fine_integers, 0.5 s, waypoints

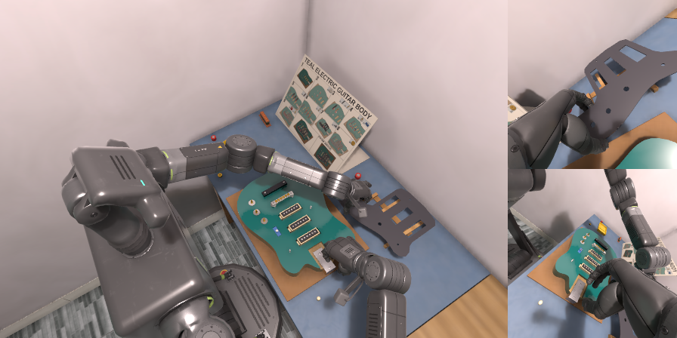R 379 -187 1013, 0 0 -100, -2 100 0, 27, tips 15 25 124, 23 67 126, 6 68 125, -10 41 66, -22 39 59. L 597 -47 894, -4 -5 -100, -100 2 4, 64, tips 19 -7 125, 22 -87 126, 4 -85 126, -16 -136 106, -30 -68 111. Base. Camera 126 -319 1890, 21 50 -84, 86 -51 -9
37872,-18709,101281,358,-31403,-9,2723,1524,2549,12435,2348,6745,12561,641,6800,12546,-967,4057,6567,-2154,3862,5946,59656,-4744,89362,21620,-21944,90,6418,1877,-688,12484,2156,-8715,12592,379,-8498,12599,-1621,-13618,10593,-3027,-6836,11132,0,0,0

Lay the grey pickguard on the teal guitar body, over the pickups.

37869,-18721,101263,356,-31440,-24,2772,1521,2434,12436,2349,6879,12481,638,6805,12543,-969,4041,6574,-2134,3864,5957,50922,245,92085,21489,-21836,203,4925,1796,-2766,12302,2140,-7571,12575,413,-7741,12499,-1613,-13615,10597,-2933,-6505,11033,-15,-31,-1
